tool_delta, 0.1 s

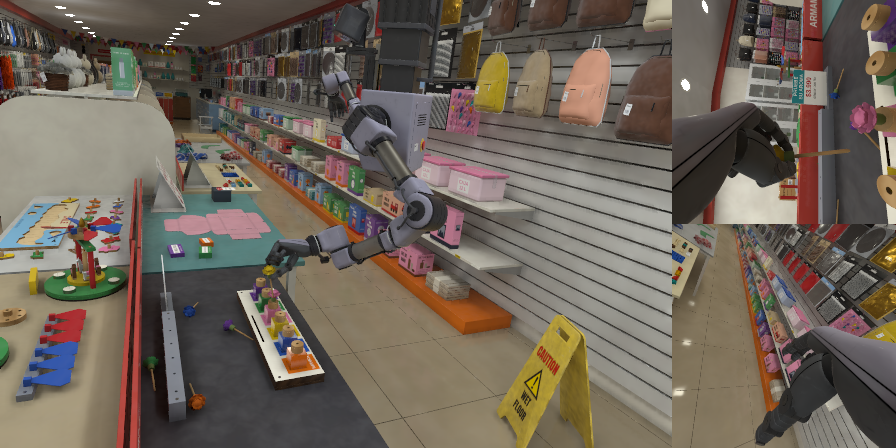R 4 136 2451, 14 98 16, 24 -19 95, 96, tips 15 -12 123, 26 105 124, 5 106 125, -16 106 122, -40 102 103. L -152 532 1222, -48 62 -61, 87 28 -40, 3, tips 15 -34 125, 22 -59 125, 5 -44 66, -12 -42 59, -28 -39 53. Base. Camera 745, 2 28 96, 100 -8 0

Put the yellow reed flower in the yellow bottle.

R500500500500500500500 L506535499515481513497t501494498i500505498m500500500r500500500l500500500 B500500500
